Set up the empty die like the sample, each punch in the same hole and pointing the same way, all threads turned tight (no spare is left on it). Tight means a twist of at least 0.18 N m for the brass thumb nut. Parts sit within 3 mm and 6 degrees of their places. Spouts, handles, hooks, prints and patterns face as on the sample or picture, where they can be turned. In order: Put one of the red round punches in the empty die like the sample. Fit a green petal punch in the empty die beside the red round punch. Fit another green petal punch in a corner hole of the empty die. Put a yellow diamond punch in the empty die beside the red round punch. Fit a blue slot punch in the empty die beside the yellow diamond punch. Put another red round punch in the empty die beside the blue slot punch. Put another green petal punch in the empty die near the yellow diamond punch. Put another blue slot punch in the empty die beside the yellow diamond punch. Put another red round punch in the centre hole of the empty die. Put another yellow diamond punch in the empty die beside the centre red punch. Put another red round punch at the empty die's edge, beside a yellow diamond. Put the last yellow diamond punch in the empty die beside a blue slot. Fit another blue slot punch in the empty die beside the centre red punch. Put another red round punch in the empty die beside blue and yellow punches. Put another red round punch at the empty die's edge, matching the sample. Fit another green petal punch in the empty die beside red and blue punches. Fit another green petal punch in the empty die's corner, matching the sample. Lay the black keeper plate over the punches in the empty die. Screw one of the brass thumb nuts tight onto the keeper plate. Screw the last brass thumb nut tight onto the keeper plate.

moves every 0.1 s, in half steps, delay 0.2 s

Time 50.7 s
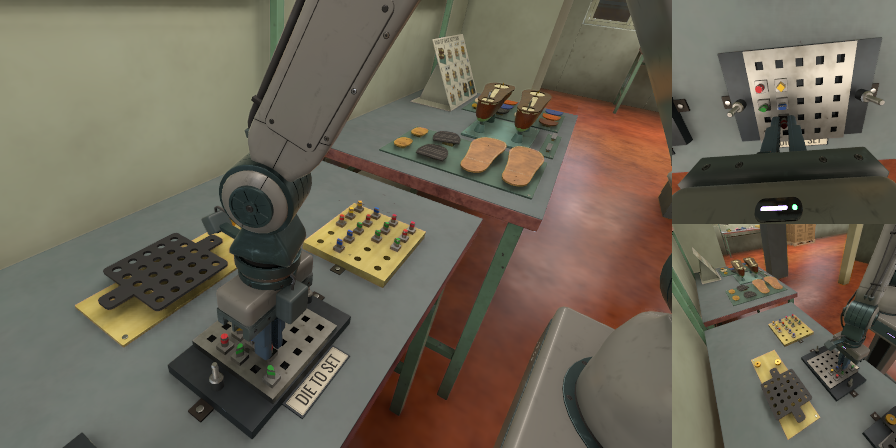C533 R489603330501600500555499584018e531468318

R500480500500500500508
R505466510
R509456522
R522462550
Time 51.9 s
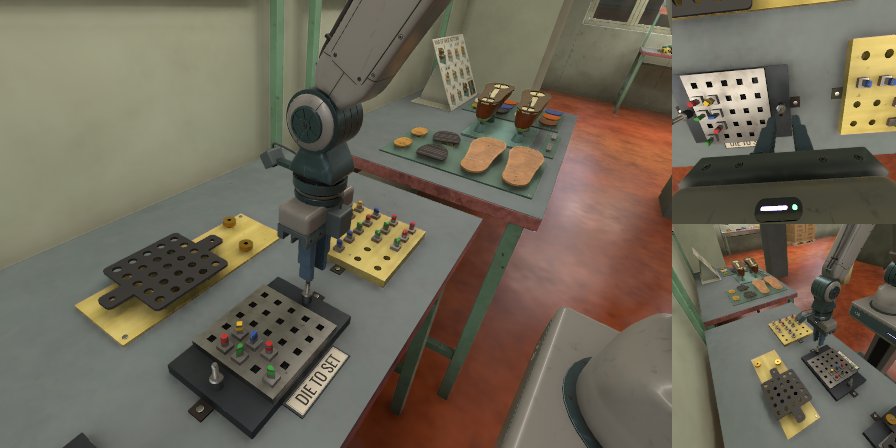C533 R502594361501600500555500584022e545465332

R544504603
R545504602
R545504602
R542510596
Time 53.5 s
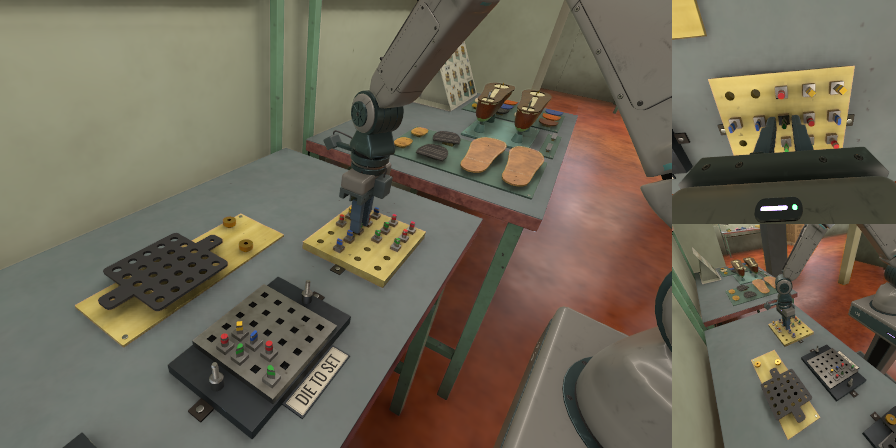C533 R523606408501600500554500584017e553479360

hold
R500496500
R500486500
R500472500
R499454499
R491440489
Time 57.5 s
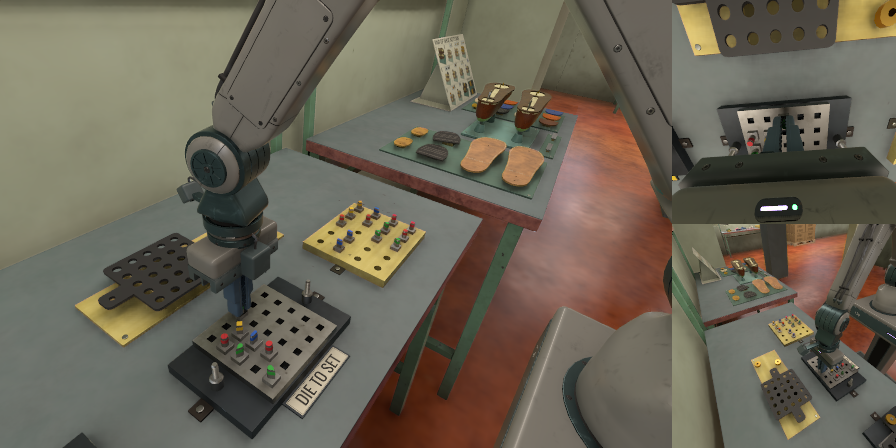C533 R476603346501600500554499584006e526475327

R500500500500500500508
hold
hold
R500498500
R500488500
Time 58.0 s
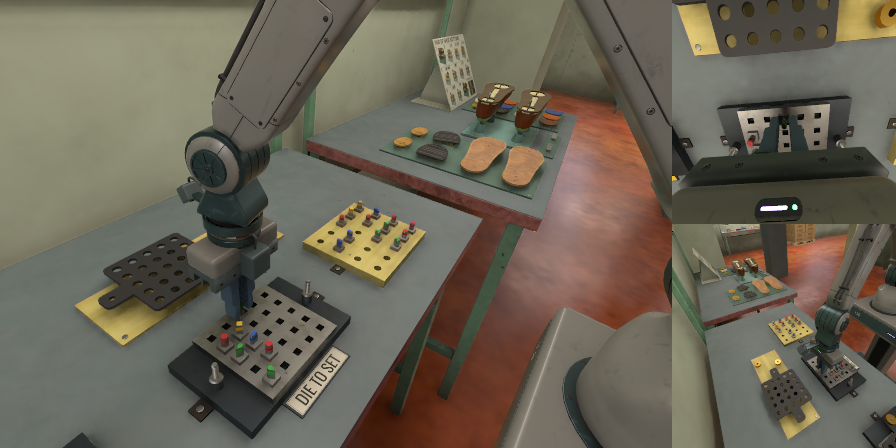C533 R476603346501600500554499584014e526475327

R501478501500500500508
R507464510
R518456522
R537464548
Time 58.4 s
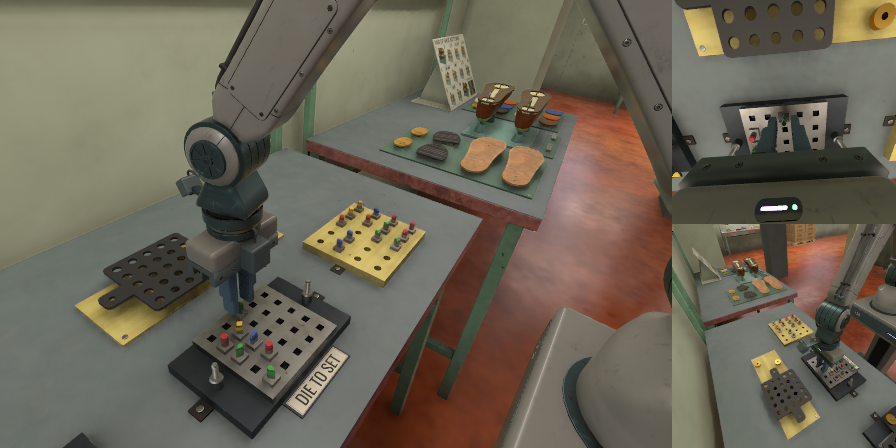C533 R477600346501600500554499584022e528474326

R554482569
R565496582
R567502587
R567504587
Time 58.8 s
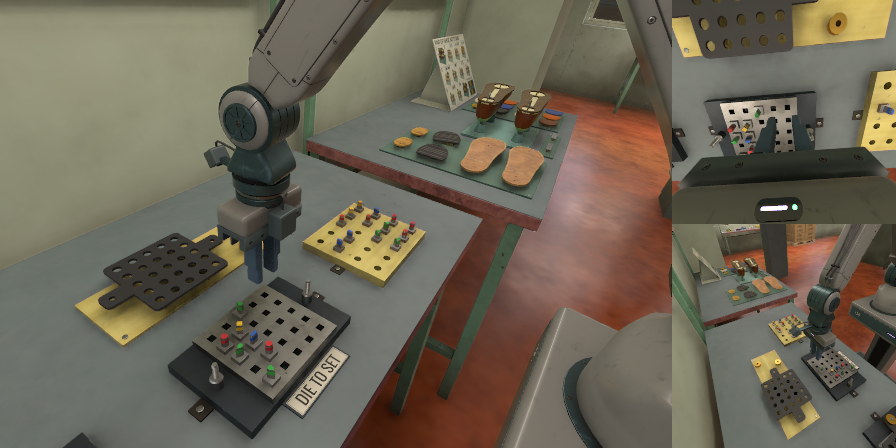C533 R485594357501600500554499584022e535469329

R567506587
R567506587
R567506587
R561514578
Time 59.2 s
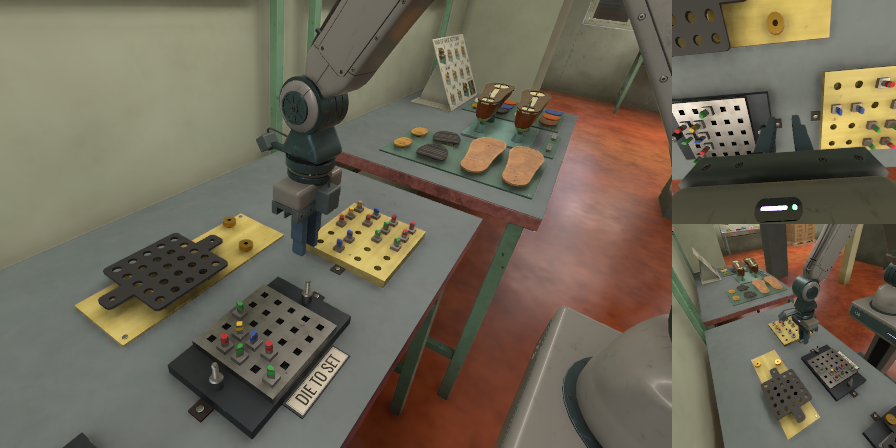C533 R499595375501600500554500584022e542469338

R553526566
R536540544
R519544523
R506536508
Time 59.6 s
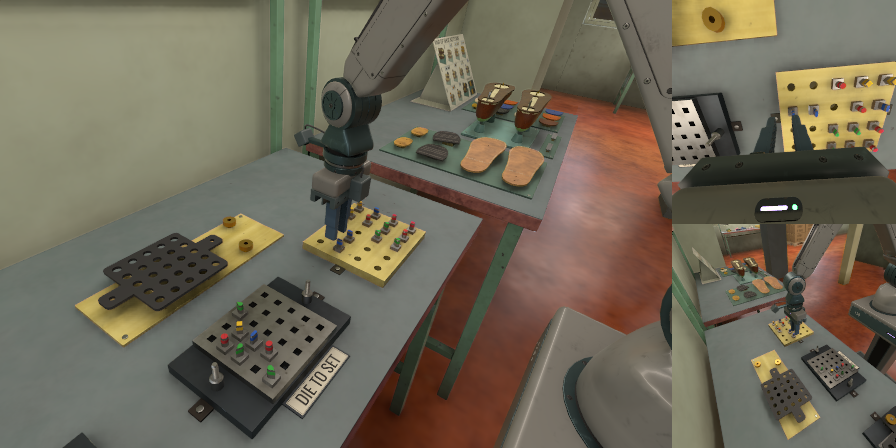C533 R512599390501600500555500584022e548472348

R500524503
R499512501
hold
hold
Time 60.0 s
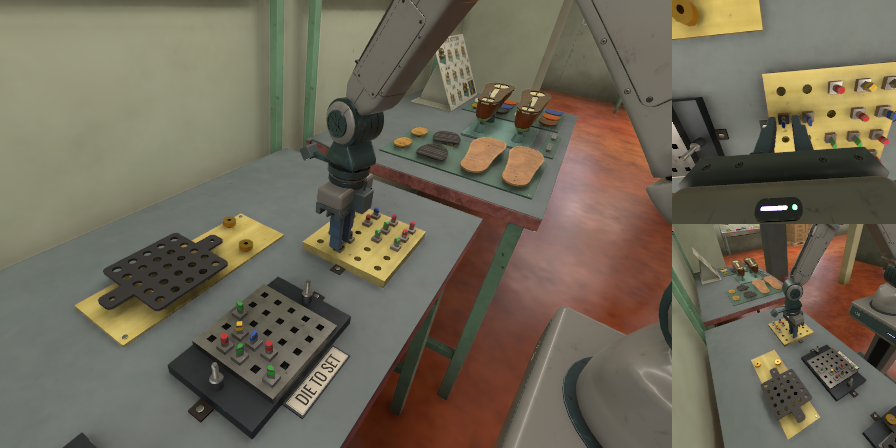C533 R513606392501600500554500584022e547476353

R501498499500500500478
hold
hold
hold
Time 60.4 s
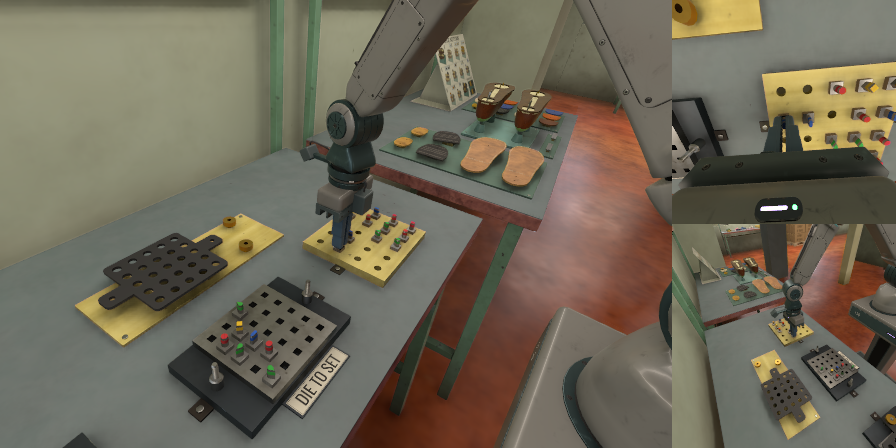C533 R513606392501600500554500584004e546476353

hold
R500494500
R500484500
R499464499
R497444497
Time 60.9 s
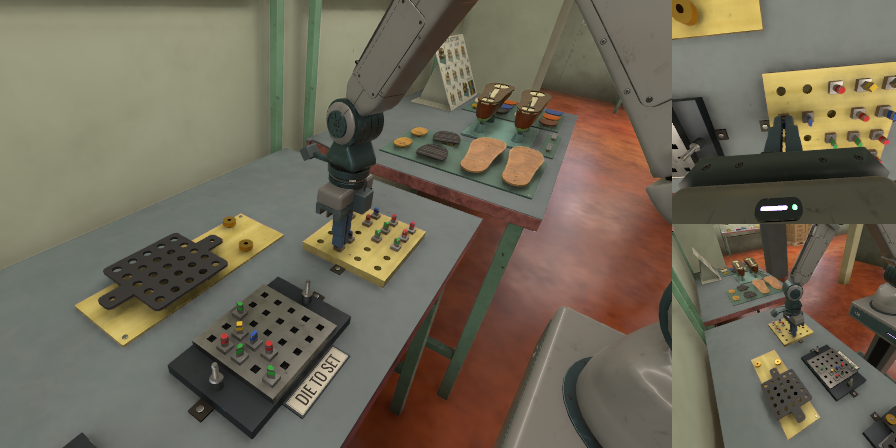C533 R513605392501600500554500584004e547476353

R486434479
R470436450
R453454424
R444478410
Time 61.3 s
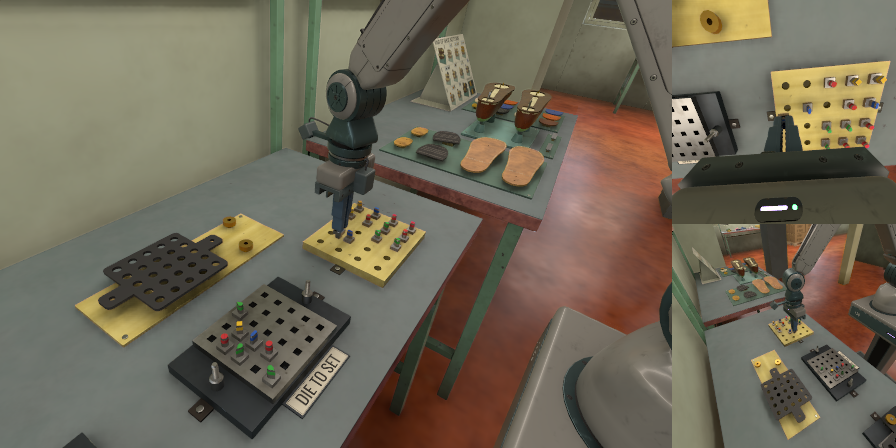C533 R511594389501600500555500584004e550470347

R440496403
R440502400
R440500400
R441500402
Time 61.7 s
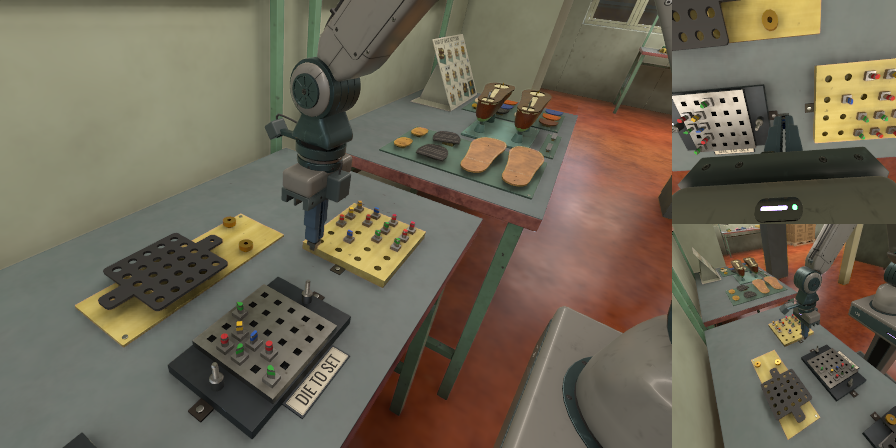C533 R499589370501600500555499584004e547466336

R441504407
R444510413
R458524431
R474540457
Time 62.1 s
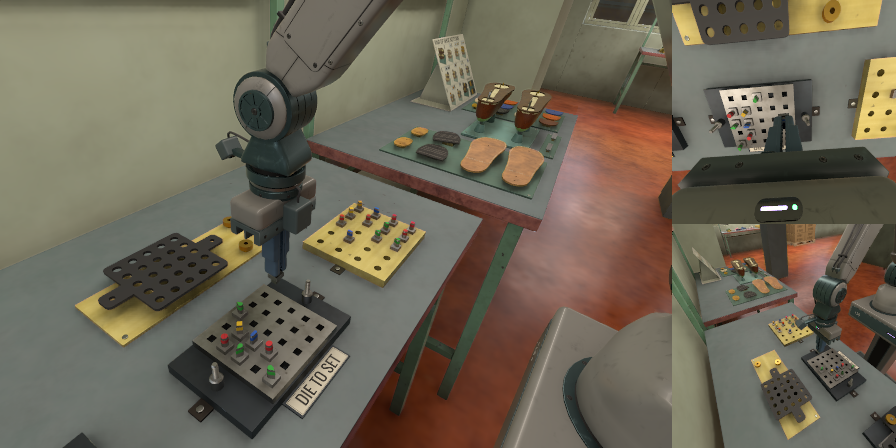C533 R487590350501600500555499584004e540465327

R489544482
R497534494
R501520499
R500508500
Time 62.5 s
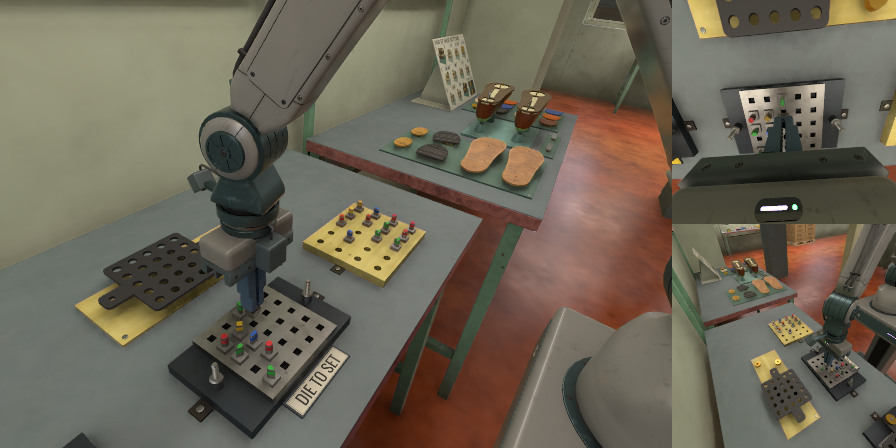C533 R482598343501600500555499584004e533469324

hold
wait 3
R500502500
R500506500
R500510500
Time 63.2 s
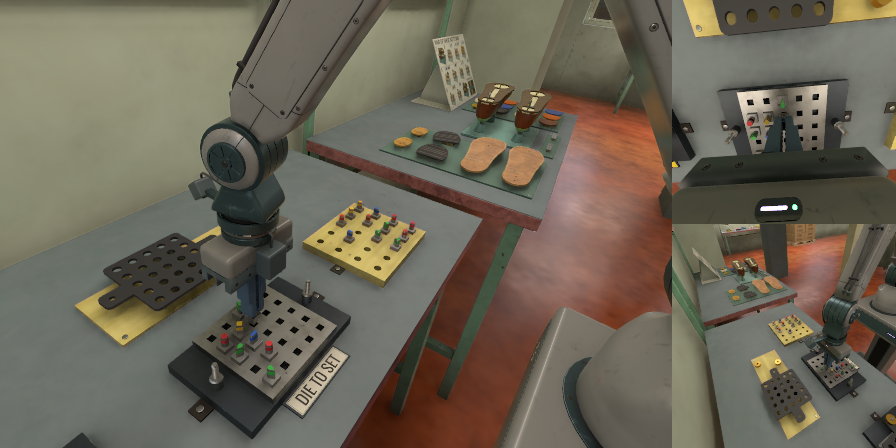C533 R482599342501600500554499584004e531470325

R500512500
R500512500
R500510500
R500508500
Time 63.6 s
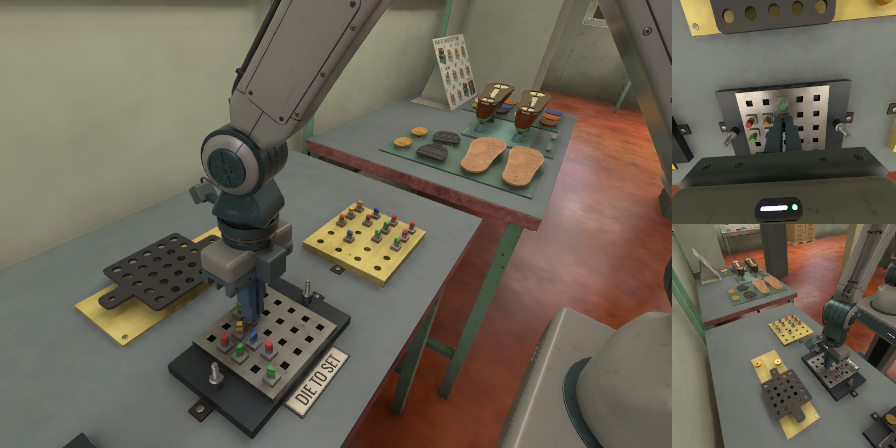C533 R482601342501600500554499584004e530471325

hold
hold
R500502500500500500510
hold
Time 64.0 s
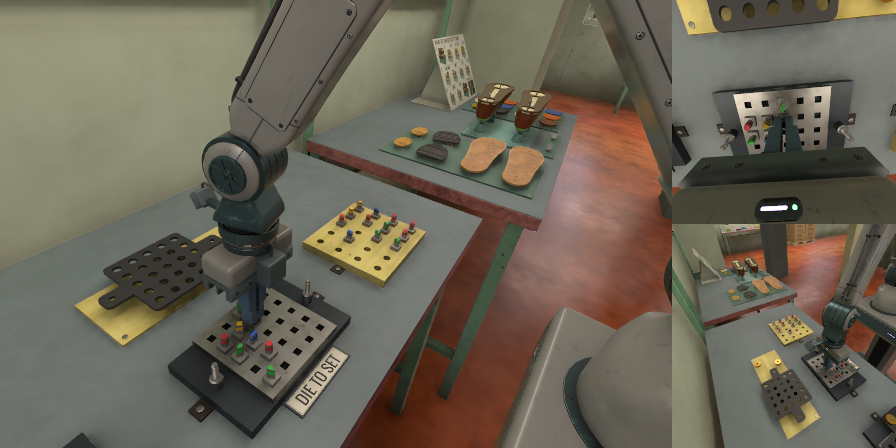C533 R482603342501600500554499584004e529472325

hold
hold
R500496500
R500488500
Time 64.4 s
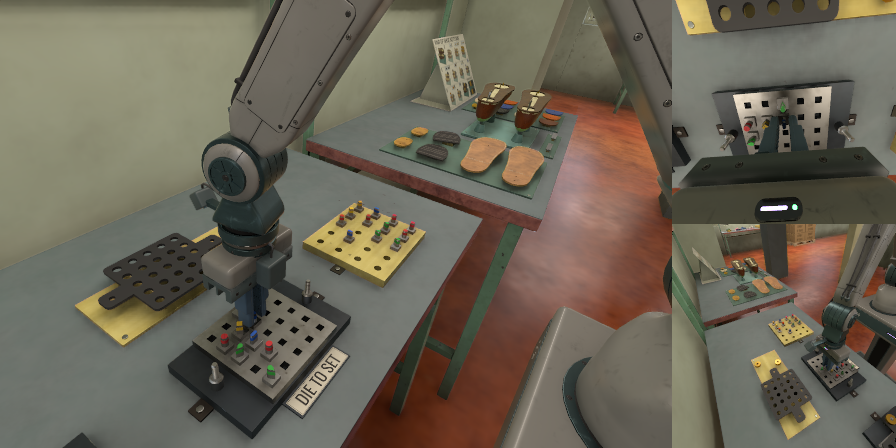C533 R482603342501600500554499584014e529472325

R502474504500500500508
R506460511e531480504
R515458531e537478513
R526468560
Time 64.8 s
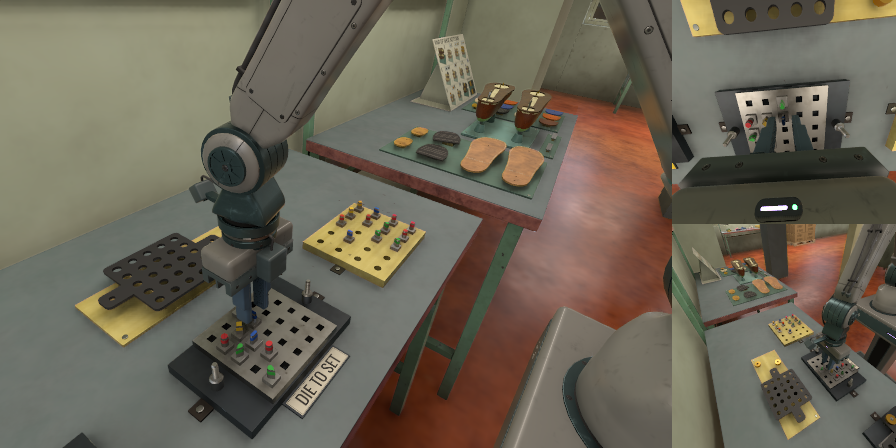C533 R482599343501600500554499584022e530471325

R536484582
R542496593
R545502596
R543504597
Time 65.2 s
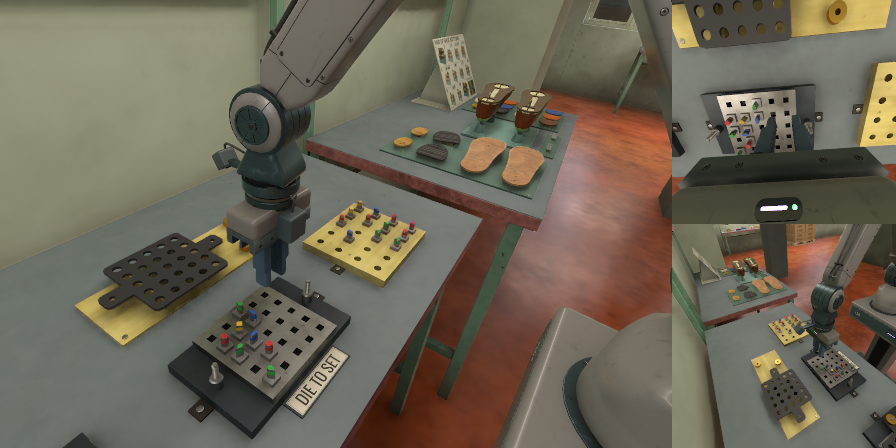C533 R488594356501600500554499584022e538468330

R543504597
R545504599
R546502597
R545504596
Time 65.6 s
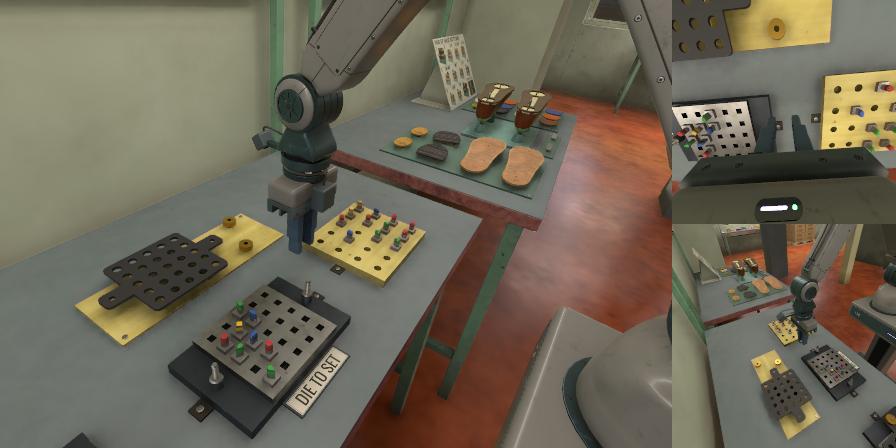C533 R497594376501600500554500584022e543470340

R542504596
R543504597
R542508593
R539518582
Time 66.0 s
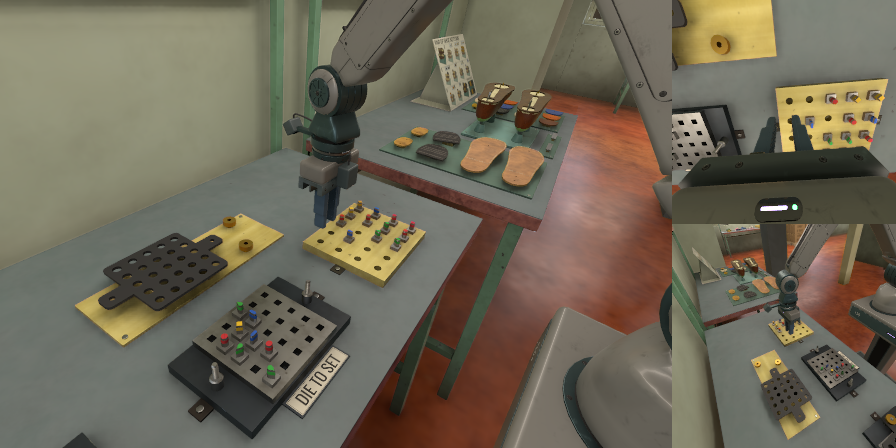C533 R506595396501600500554500584022e547473350

R529530563
R518540539
R509540519
R502532507
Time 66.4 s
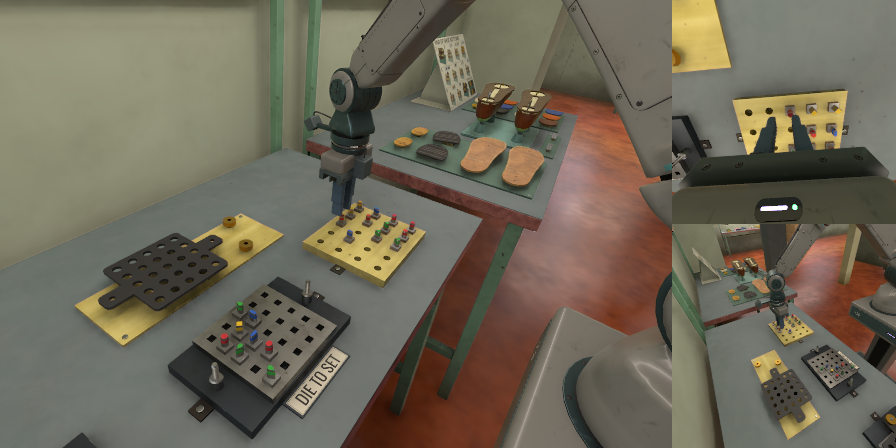C533 R514600412501600499554500584022e551480360

R499520501
hold
hold
hold
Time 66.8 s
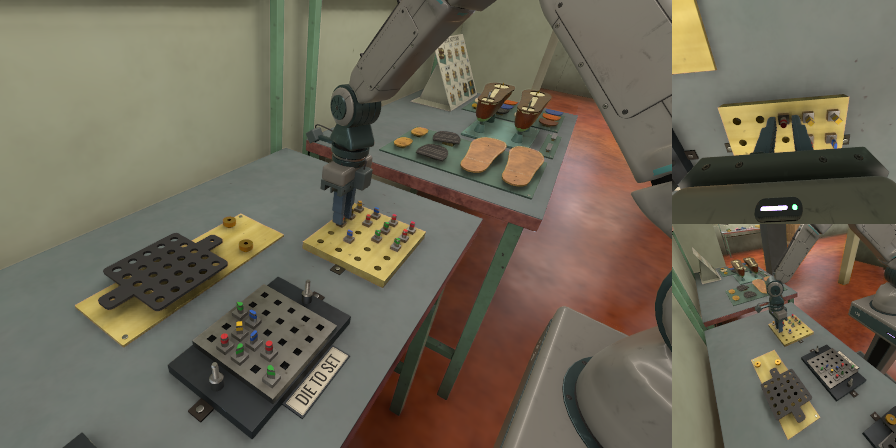C533 R514606413501600500554500584022e550484364

R500500500500500500478
hold
hold
hold
R500496500
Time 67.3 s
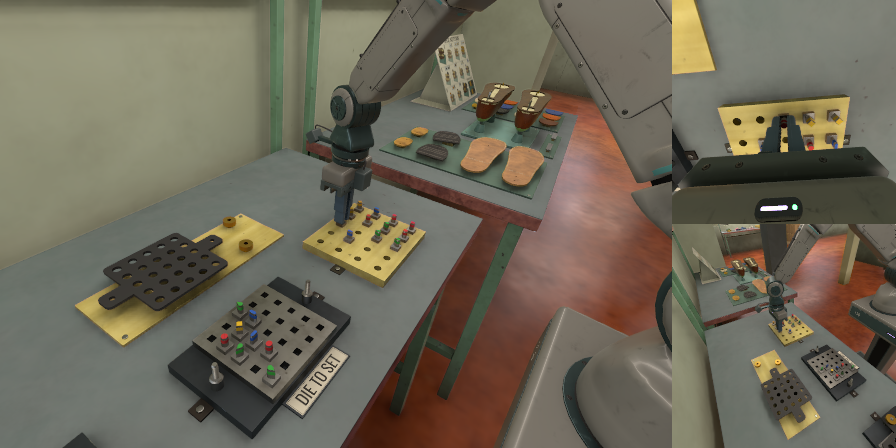C533 R514606413501600500554500584008e550484364

R500486500
R500468500
R500450497
R495438482
R486436457
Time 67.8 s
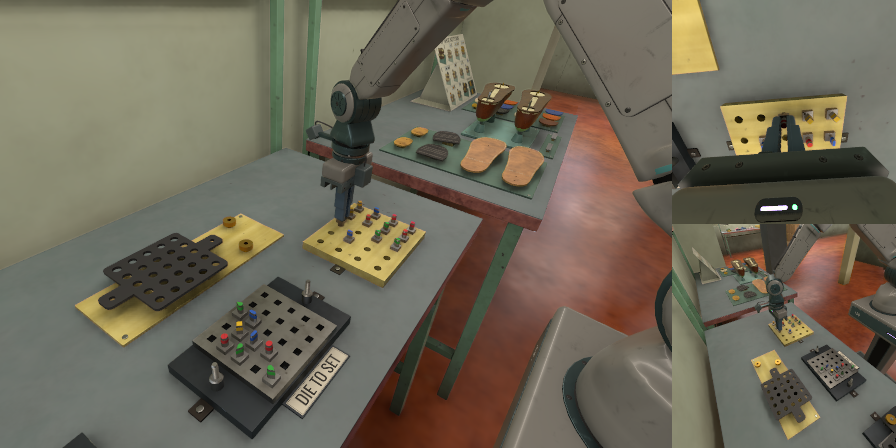C533 R514603414501600500554500584008e550483362

R473448429
R467470409
R464490398
R462498394
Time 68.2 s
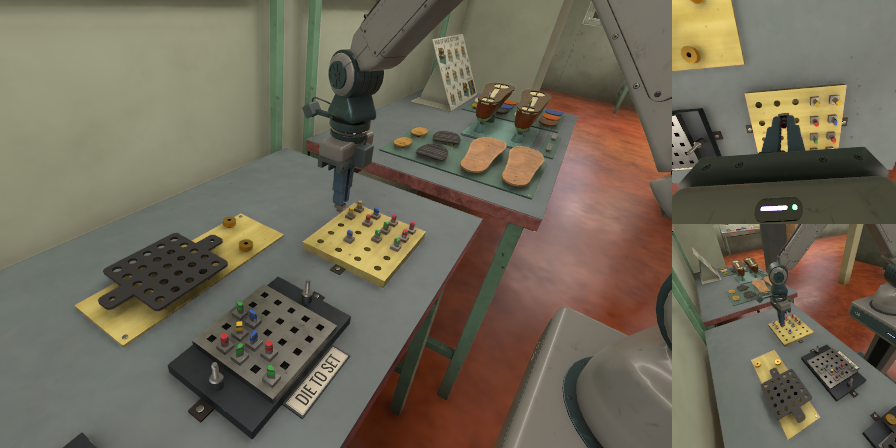C533 R511590405501600500555499584008e552474353

R462500394
R462500394
R462500394
R462500394
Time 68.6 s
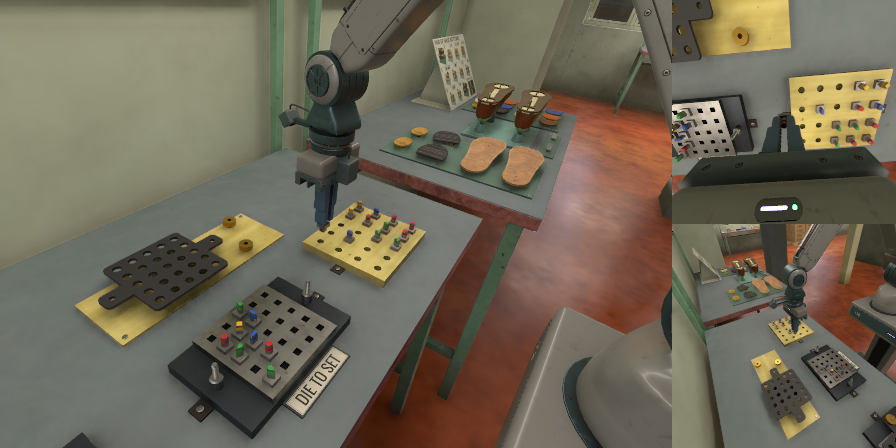C533 R503589384501600500555499584008e549468342

R462500394
R462500394
R465504397
R467510404
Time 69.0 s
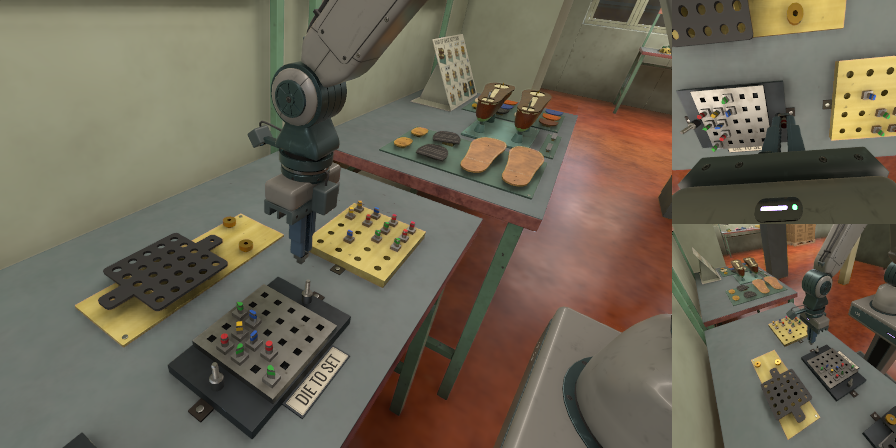C533 R495589361501600500555499584008e545465331

R473522423
R484538452
R492544479
R498536493
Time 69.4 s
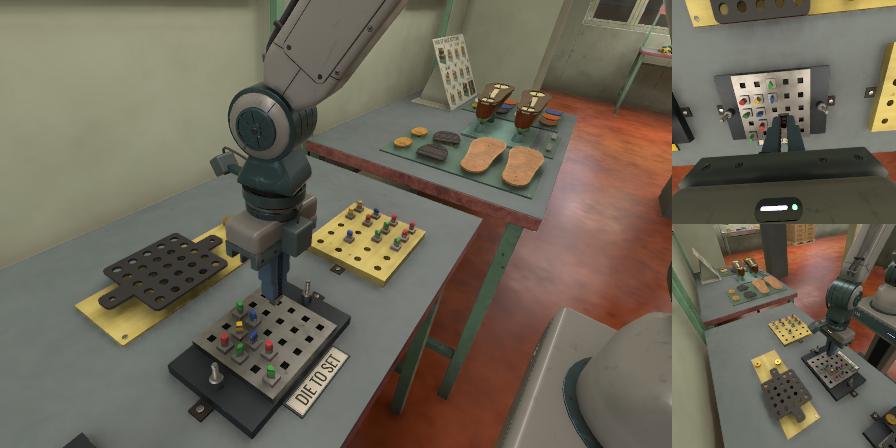C533 R488592342501600501555499584008e539464323

R500522497
hold
hold
hold
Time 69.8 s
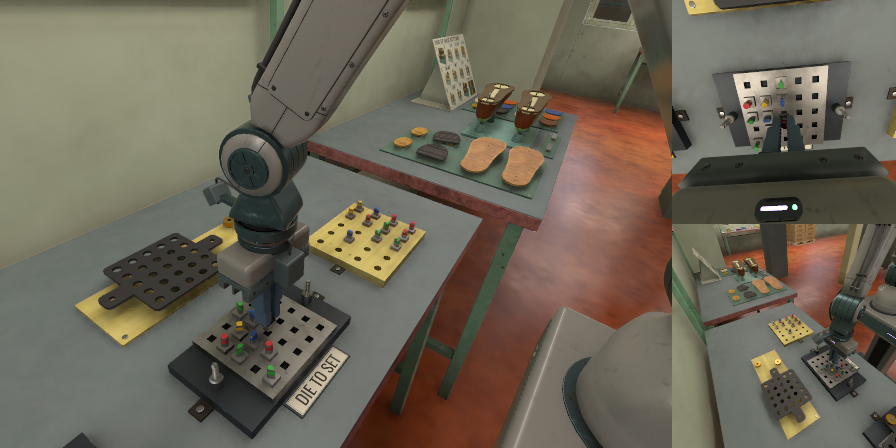C533 R487599339501600500555499584008e534468324

R500500500
R500502500
R500506500
R500508500
R500510500
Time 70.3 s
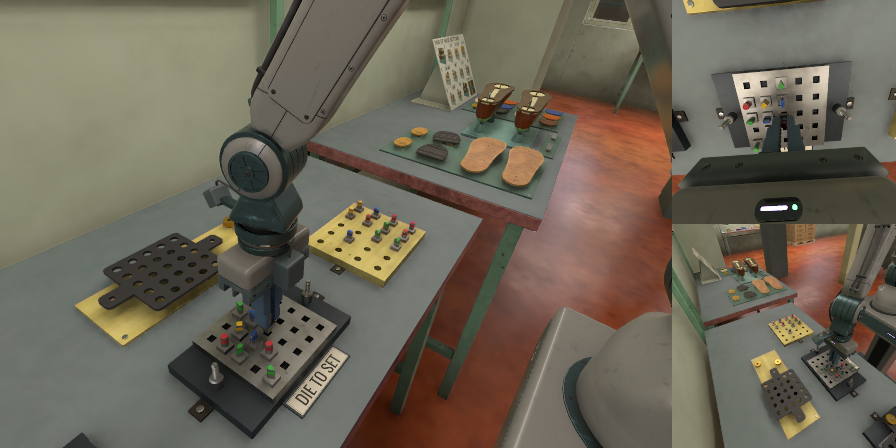C533 R487599339501600500554499584008e534468324

R500512500
R500512500
R500510500
hold
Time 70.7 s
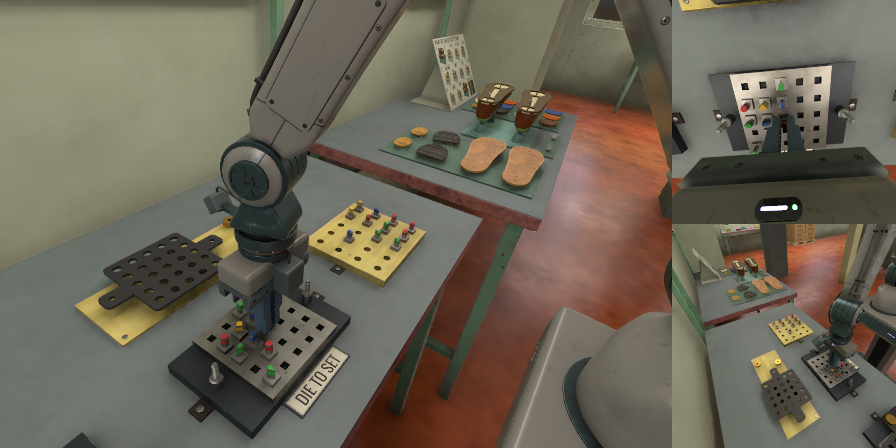C533 R487602339501600500554499584008e532469324

hold
hold
R501500501500500500510
R501500501500500500506
hold
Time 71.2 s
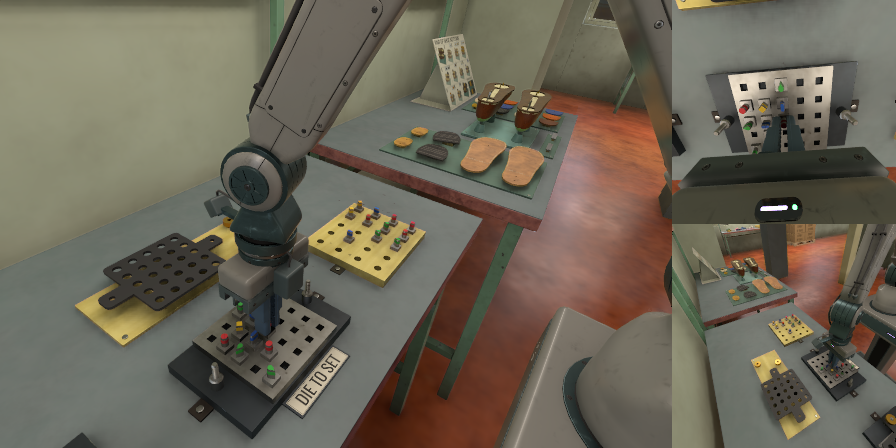C533 R487603339501600500554499584008e532470325

hold
R500496500
R500486500
R502474504500500500508
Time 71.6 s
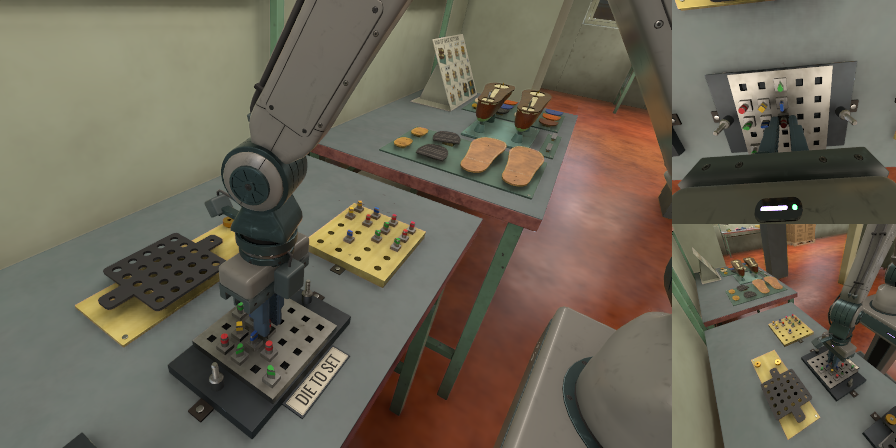C533 R488603339501600500554499584014e532470325

R506460517
R513456536
R525468567
R535486592
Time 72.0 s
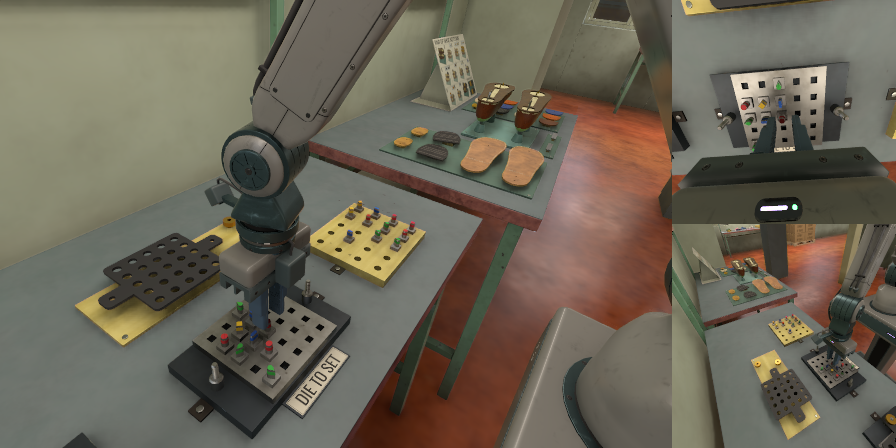C533 R488598340501600500555499584022e535467324

R539498605
R541502606
R542504607
R541504609
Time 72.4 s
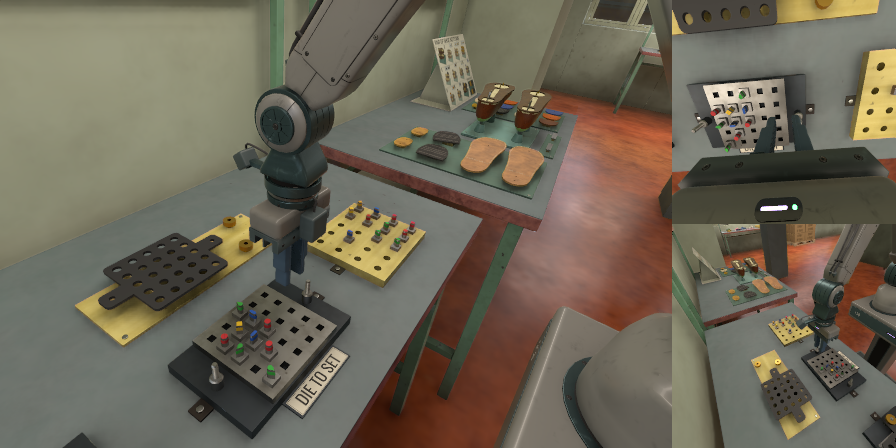C533 R494594357501600500554500584022e542466331

R541504609
R542502607
R542502607
R542504607
